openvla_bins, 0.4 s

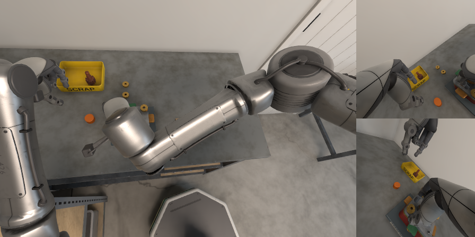R -189 18 554, -15 40 91, -43 -85 30, 23, tips 14 23 134, 16 78 136, 7 47 80, -11 44 71. L -319 -72 484, -5 39 92, -1 92 -39, 23, tips 14 -23 134, 16 -78 136, 7 -47 80, -11 -44 71. Base. Camera 1506, 15 -40 -91

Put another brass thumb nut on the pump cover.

161 104 106 125 123 134 55 128 128 128 128 128 128 128 128 128 128 128 128 150 111 169 125 132 150 57 128 128 128 128 128 128 128 128 128 128 128 128 128 128 128
